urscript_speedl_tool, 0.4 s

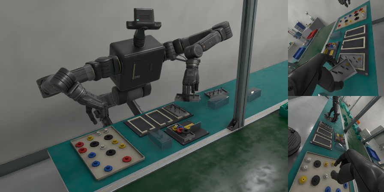R -214 538 927, 0 100 -1, 98 0 19, 9, tips 15 30 124, 15 64 126, 6 44 74, -10 40 66, -22 39 59. L 178 587 1203, 1 100 0, 28 -1 96, 53, tips 15 -13 124, 23 -80 125, 6 -80 125, -10 -42 56, -22 -42 51. Base. Camera 661, -3 43 90, 100 7 0

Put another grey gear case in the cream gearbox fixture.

speedl(in_tool([0.000, 0.000, 0.000, 0.00, 0.00, 0.00]), a=5) # right
rq_move(231) # right
set_thumb([0.000, 0.000, 0.000]) # right
set_index([0.000, 0.000, 0.000]) # right
set_middle([0.000, 0.000, 0.000]) # right
set_ring([0.000, 0.000, 0.000]) # right
set_little([0.000, 0.000, 0.000]) # right
speedl(in_tool([0.157, -0.170, 0.000, 0.00, 0.00, 1.03]), a=5) # left
rq_move(155) # left
set_thumb([0.000, 0.000, 0.000]) # left
set_index([0.000, 0.000, 0.000]) # left
set_middle([0.000, 0.000, 0.000]) # left
set_ring([0.000, 0.000, 0.000]) # left
set_little([0.000, 0.000, 0.000]) # left
set_base([0.000, 0.000, 0.000])
